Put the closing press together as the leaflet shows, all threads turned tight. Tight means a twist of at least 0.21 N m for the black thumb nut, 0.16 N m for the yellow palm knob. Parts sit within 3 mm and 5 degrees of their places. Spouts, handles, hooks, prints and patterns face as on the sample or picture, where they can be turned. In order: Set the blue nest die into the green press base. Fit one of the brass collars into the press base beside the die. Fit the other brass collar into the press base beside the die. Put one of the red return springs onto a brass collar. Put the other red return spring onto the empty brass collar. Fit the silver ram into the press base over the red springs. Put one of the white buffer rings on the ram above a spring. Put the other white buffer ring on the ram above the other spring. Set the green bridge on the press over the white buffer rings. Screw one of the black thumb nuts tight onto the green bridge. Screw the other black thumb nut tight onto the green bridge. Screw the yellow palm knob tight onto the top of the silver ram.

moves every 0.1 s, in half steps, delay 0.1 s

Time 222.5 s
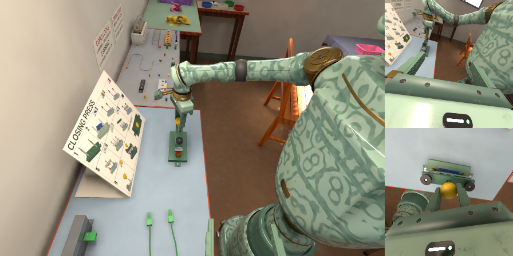C544 R501646406500600500478500597036e560602448 L535605292510518598599489492110e593628227

R500500500499614502500
R500500500499614502500
R500500500497616501500
R500500500498616499500
R500500500498614499500
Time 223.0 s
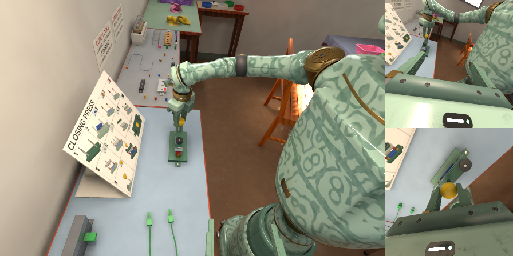C544 R501646406500600500573500569036e559598450 L535605292510518598599489492110e593628228

R500500500499614502500
R500500500499616502500e500492504
R499500502500616500500
R499500502500614500500
R500500500500614500500
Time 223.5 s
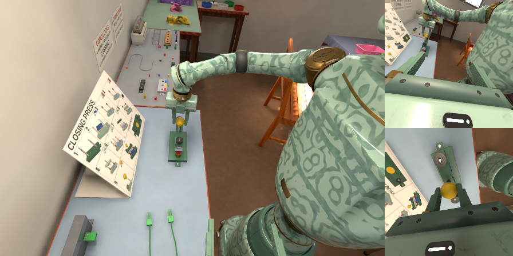C544 R501646406500600499596500473036e559595451 L535605292510518598599489492110e593628228

R500500500500616500500
R500500500500616500500
R500500500500614500500
R500500500500614500500
R500500500500616500500
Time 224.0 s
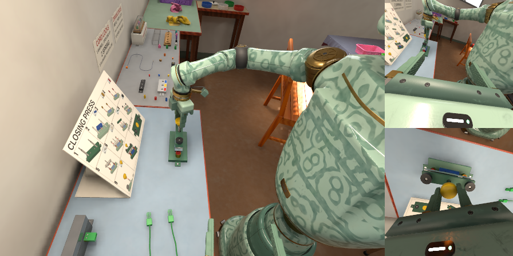C544 R501646406500600499526499403036e558591452 L535605292510518598599489492110e593628228

R500500500501616498500
R500500500501616498500
R500500500500614500500
R502500501500614500500e501494503
R502500501500616500500
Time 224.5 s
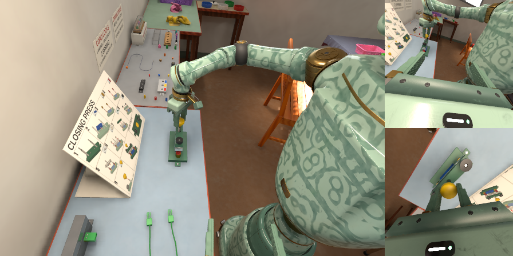C544 R501646406500600499430499428036e557588453 L535605292510518598599489492110e593628228

R500500500500608500500
R500500500500568500500
R500500500500528500500
hold
hold
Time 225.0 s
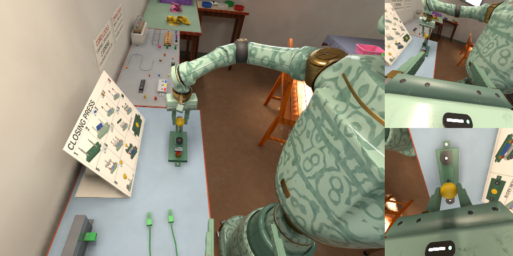C544 R501646406500600499401500483036e557586453 L535605292510518598599489492110e593628228

R500500500500498500510
hold
R501498498500492500500
R501498498500456500500
R502498501500414500500
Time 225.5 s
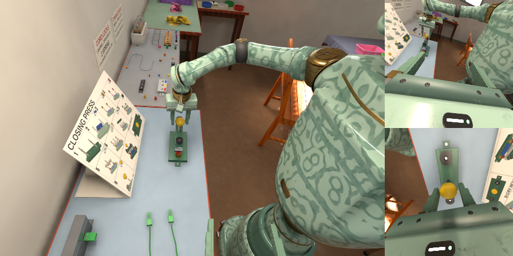C544 R501646406500600499403500477046e557587453 L535605292510518598599489492110e593628228

R502500501499392502500
R500500500499388502500
R500500500500388500500
R500500500500388500500
R501498498500386500500
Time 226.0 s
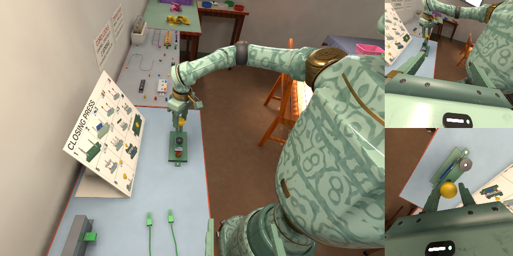C544 R501646406500600499463499407046e558589453 L535605292510518598599489492110e593628228

R503500499500386500500
R502500501500388500500
R500500500502388501500e503520495
R500498500499388502500
R500498500500388500500
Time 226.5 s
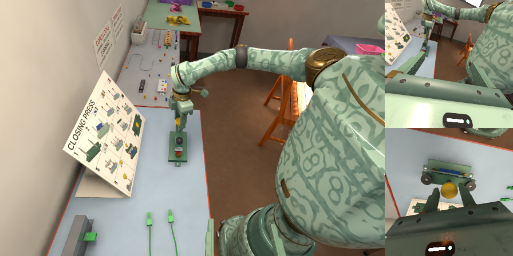C544 R501646406500600499560500420046e558593452 L535605292510518598599489492110e593628228

R502498501500388500500
R501500498500386500500
R500500500499386502500
R500500500499388502500
R502500501502388501500
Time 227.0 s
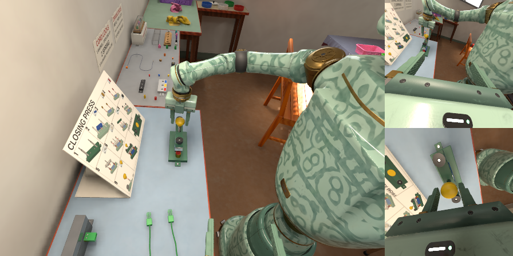C544 R501646406500600499600500509046e559596451 L535605292510518598599489492110e593628227

R502500501502388501500
R500500500499388502500e504518493
R500498500499388502500
R502500501500388500500
R503500499500386500500e502520489
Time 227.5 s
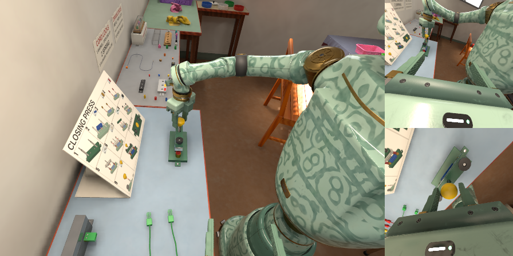C544 R501646406500600499546501589046e560600449 L535605292510518598599489492110e593628228

R500500500500386500500
R500498500499388502500
R500498500501388503500
R501500498502388501500
R500500500500388500500e501522487
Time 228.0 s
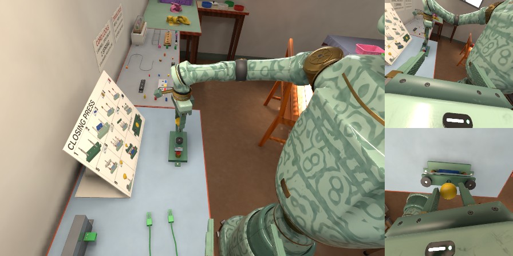C544 R501646406499600499448500586046e560605447 L535605292510518598599489492110e593628228

R500500500500394500500
R502500501500432500500
R502498501500474500500
hold
R500500500500500500487
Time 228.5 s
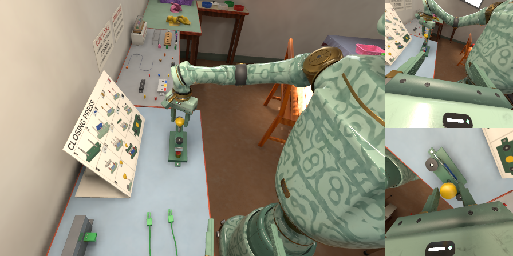C544 R501646406500600499409500541046e561608445 L535605292510518598599489492110e593628228

hold
hold
hold
R500500500500508500495
R500500500500546500500
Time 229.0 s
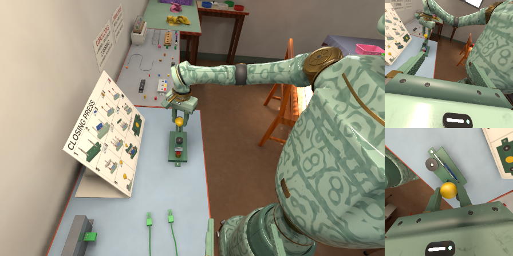C544 R501646406500600499409500542036e561608445 L535605292510518598599489492110e593628228

R501500498500588500500
R500500500500610500500e499486509
R500500500500616500500
R500500500500616500500
R500500500500614500500
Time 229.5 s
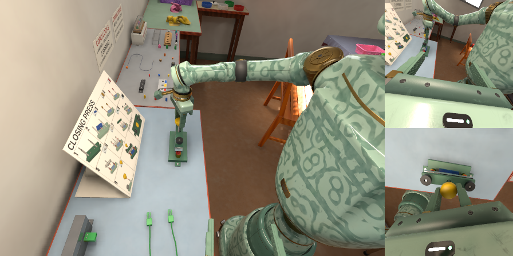C544 R501646406500600499479500598036e560603448 L535605292510518598599489492110e593628228

R502500501500614500500
R502500501498616499500
R500500500497616501500e498490506
R500500500499616502500
R500500500500616500500
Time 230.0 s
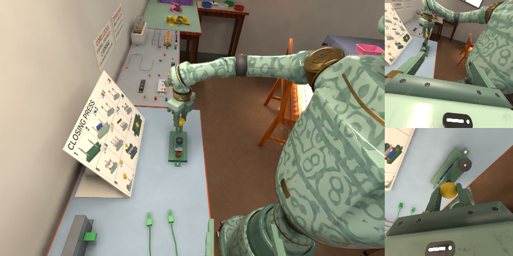C544 R502646406500600500573500568036e559599450 L535605292510518598599489492110e593628227

R499500502498614499500
R499500502499614502500
R499500502500616500500
R499500502500616500500
R499500502500616500500
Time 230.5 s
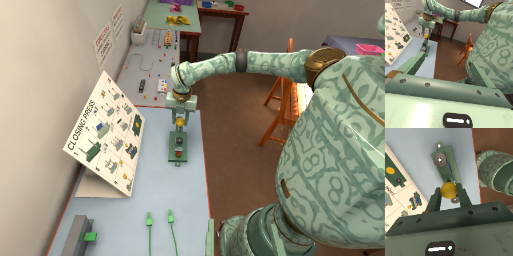C544 R501646405500600499596499472036e558594451 L535605292510518598599489492110e593628227

R501500503502614501500e501492503
R501500503500614500500
R502500501500614500500
R500500500501616498500
R500500500501616498500
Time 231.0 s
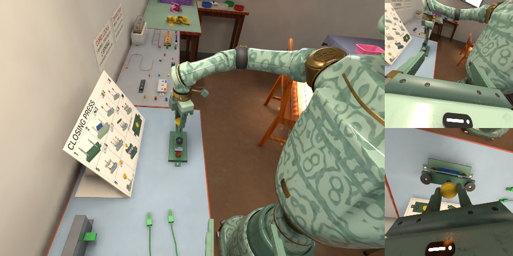C544 R501646406500600499525499403036e558591452 L535605292510518598599489492110e593628228

R500500500501616498500
R502500501500614500500
R502500501500614500500
R500500500500614500500
R501500498501616498500
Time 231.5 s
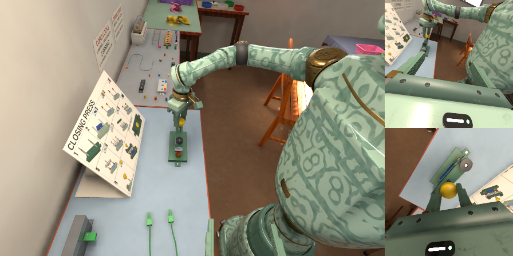C544 R501646406500600499429499429036e557588453 L535605292510518598599489492110e593628228

R501500498500616500500
R501500498500608500500
R501500498500568500500
R500500500500526500500
hold
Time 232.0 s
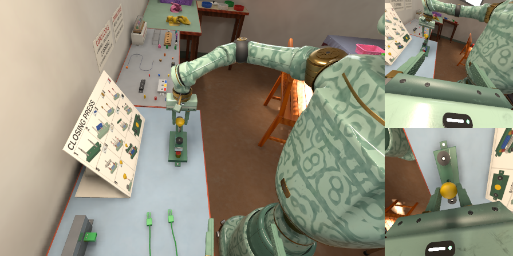C544 R501646406500600500400500493036e557585453 L535605292510518598599489492110e593628228

hold
R501500498500500500510
hold
hold
R500498500
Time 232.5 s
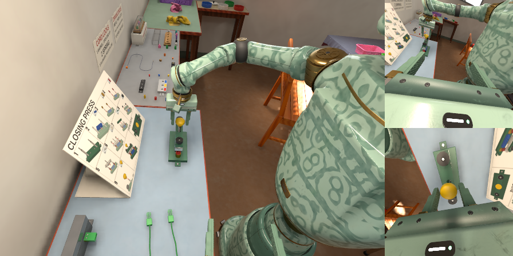C544 R501646406500600500400500494046e557586453 L535605292510518598599489492110e593628228

R500498500500492500500
R500498500500454500500
R502500501500414500500
R502500501499390502500
R500498500499386502500e504520498
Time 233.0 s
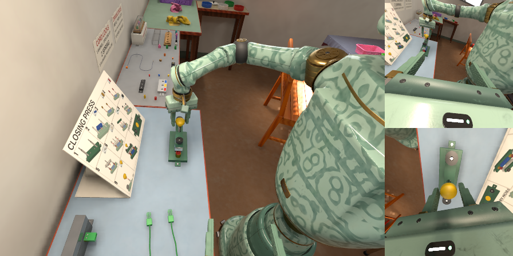C544 R501646406500600499416499445046e557587453 L535605292510518598599489492110e593628228

R500500500500386500500
R500500500500386500500
R500498500500384500500
R503500499500384500500
R500500500500386500500
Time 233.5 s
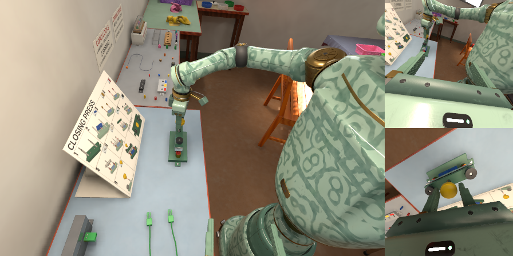C544 R501646406500600499504499400046e558591452 L535605292510518598599489492110e593628227

R500500500500386500500
R500498500500386500500
R502498501501384503500
R502500501499384502500
R502500501500386500500
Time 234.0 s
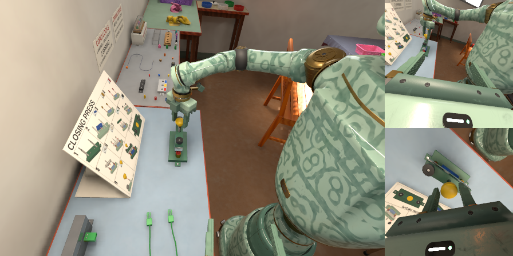C544 R501646406500600499588500453046e559594452 L535605292510518598599489492110e593628227

R500500500500386500500e503518492
R501498498500386500500
R501498498499386502500
R500500500501386503500
R500500500501386503500
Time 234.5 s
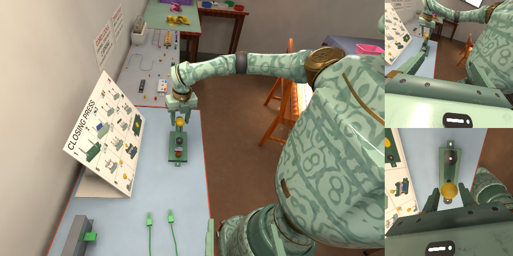C544 R501646406500600499586501551046e559598450 L535605292510518598599489492110e593628228

R502500501500384500500
R502500501500384500500e504522491
R500498500500386500500
R500500500500386500500
R500500500500386500500
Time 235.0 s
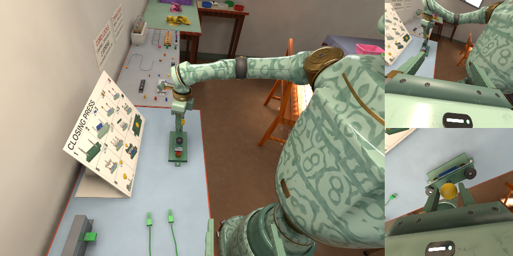C544 R501646406500600499500501600046e560602448 L535605292510518598599489492110e593628228

R502500501499386502500
R502498501499386502500
R500498500499384502500e503522488
R501500498500392500500
R501502498502432501500
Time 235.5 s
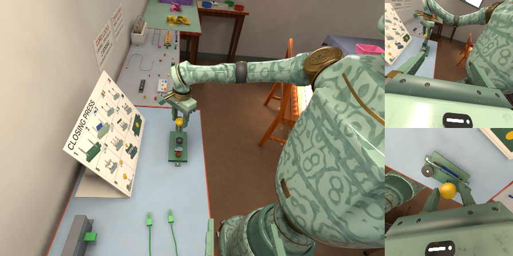C544 R501646406500600499415501552046e561607446 L535605292510518598599489492110e593628228

R500498500502474501500
R502498501500496500500
R502500501500500500487
R500500500
hold
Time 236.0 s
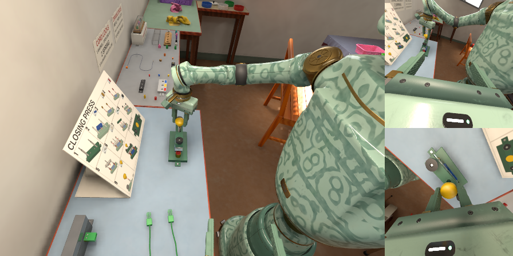C544 R501646406500600499409500542037e561607445 L535605292510518598599489492110e593628228

hold
R500500500500508500495
R500500500500546500500
R500500500500588500500
R500500500500610500500e499486509
R500500500500616500500
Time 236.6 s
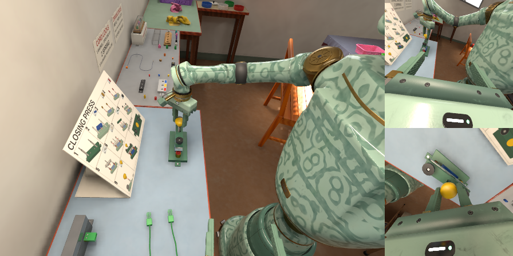C544 R501646406500600499434500575036e560605447 L535605292510518598599489492110e593628228

R500500500500616500500
R500500500500616500500
R500500500500614500500
R500500500499614502500
R500500500497614501500e502490508
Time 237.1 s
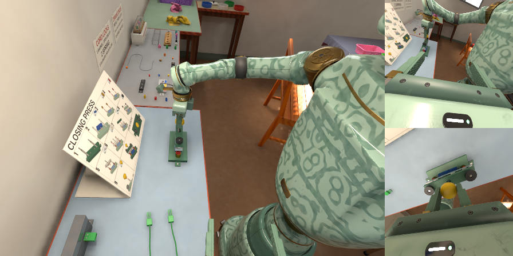C544 R501646406500600500531500595036e559600449 L535605292510518598599489492110e593628228

R500500500497616501500
R500500500499616502500
R499500502500616500500
R499500502500616500500
R499500502500616500500
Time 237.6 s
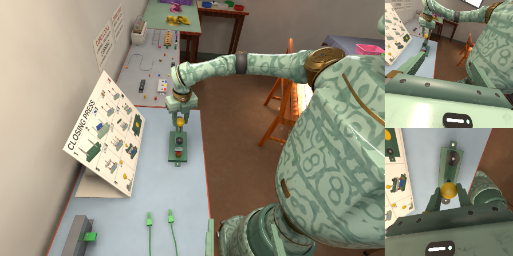C544 R501646406500600499598500522036e559596451 L535605292510518598599489492110e593628228

R499500502500614500500
R500500500500614500500e501492503
R500500500502614501500
R500500500500616500500
R500500500500616500500
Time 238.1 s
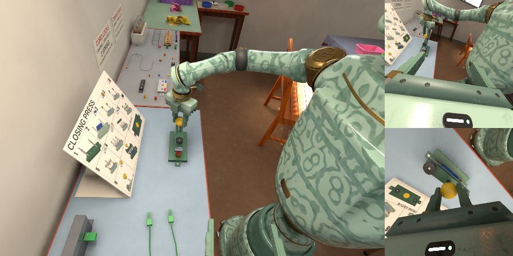C544 R501646406500600499569499427036e558593452 L535605292510518598599489492110e593628228

R500500500500614500500
R502500501500614500500
R502500501501616498500
R500500500501616498500
R500500500500614500500
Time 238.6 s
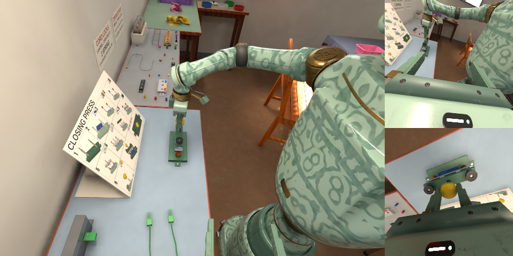C544 R501646406500600499472499404036e558589453 L535605292510518598599489492110e593628228

R500500500500614500500
R500500500500616500500
R501500498500616500500
R501500498500608500500
R500500500500568500500
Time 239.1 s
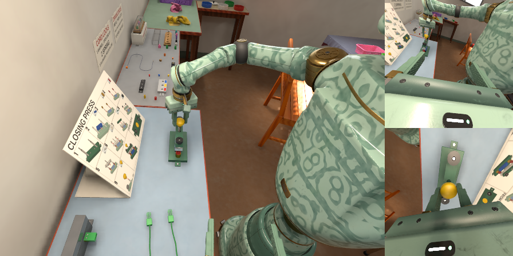C544 R501646406500600499403499475036e557586453 L535605292510518598599489492110e593628228

R500500500500526500500
hold
hold
R500500500500500500510
hold
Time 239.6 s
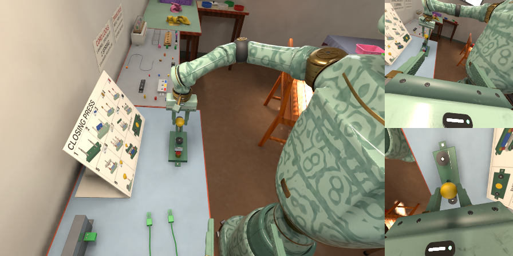C544 R501646406500600500400500495046e557585453 L535605292510518598599489492110e593628228

hold
hold
R503498499500492500500
R501498498500454500500
R500500500500414500500e504514500
R500500500499392502500
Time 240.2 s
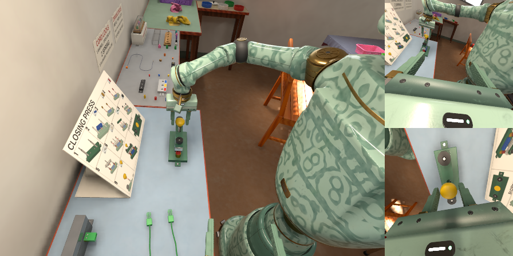C544 R501646406500600499404500474046e557587453 L535605292510518598599489492110e593628228

R502498501500386500500
R502498501500384500500
R500500500500386500500
R500500500500386500500
R500498500500386500500
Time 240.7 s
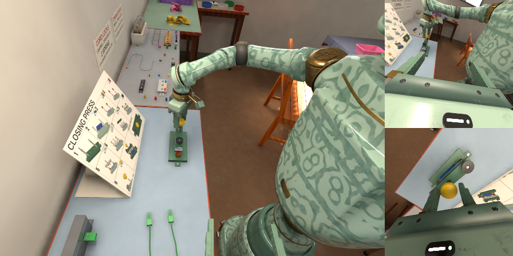C544 R501646406500600499472499404046e558590453 L535605292510518598599489492110e593628227

R501500498500386500500
R500500500499386502500
R502500501499384502500e505520496
R502498501500384500500
R502500501502386501500
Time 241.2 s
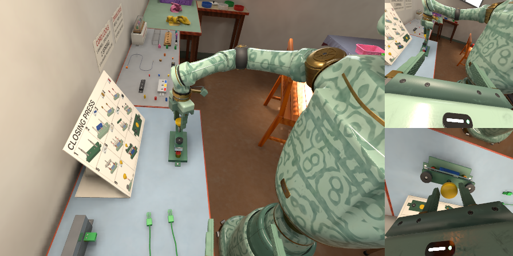C544 R501646406500600499568499427046e559594452 L535605292510518598599489492110e593628227

R500500500502386501500
R501500498500386500500
R501498498500386500500
R500500500500386500500
R500498500499386502500
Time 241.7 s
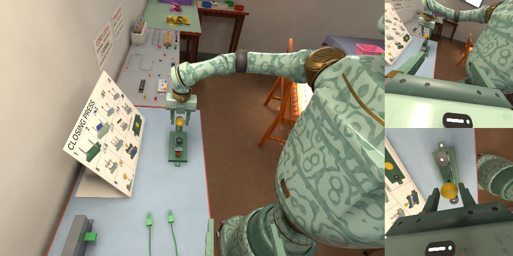C544 R501646406500600499598500521046e559597450 L535605292510518598599489492110e593628228

R502500501499386502500e504520493
R502500501500386500500
R500500500500386500500
R500498500499386502500
R502500501499386502500
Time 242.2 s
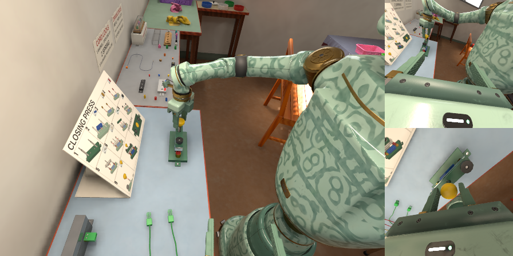C544 R501646406500600499533501594046e560601449 L535605292510518598599489492110e593628228

R502500501502386501500
R500500500502386501500e503522488
R499498497500392500500
R501500498500430500500
hold
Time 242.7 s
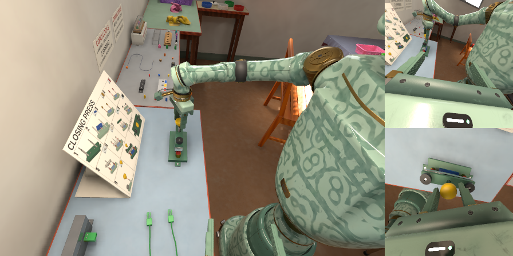C544 R501646406500600499440501580046e560605447 L535605292510518598599489492110e593628228

hold
R502498501500500500484
hold
hold
hold
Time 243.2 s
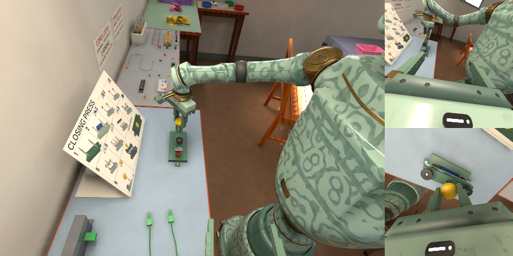C544 R501646406500600499436500576036e560605447 L535605292510518598599489492110e593628228

R500498500500508500492
R500498500500542500500
R500498500500580500500
R500498500500598500500
R502498501500602500500e500488507
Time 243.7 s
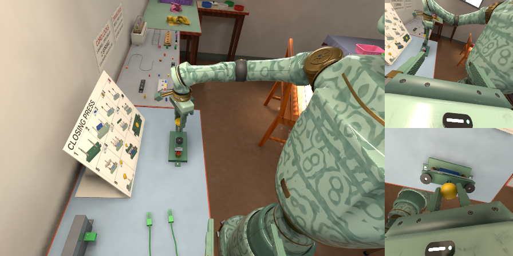C544 R501646406500600499469501595036e560603448 L535605292510518598599489492110e593628228

R502498501500602500500
R500500500500602500500
R500500500500602500500
R500498500500604500500
R500498500500604500500
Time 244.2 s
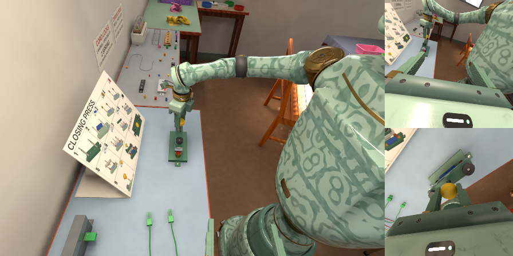C544 R501646406500600499556501583036e559599450 L535605292510518598599489492110e593628228

R500498500500602500500
R500500500500602500500
R500500500500602500500e500494504
R500500500500604500500
R500498500500604500500
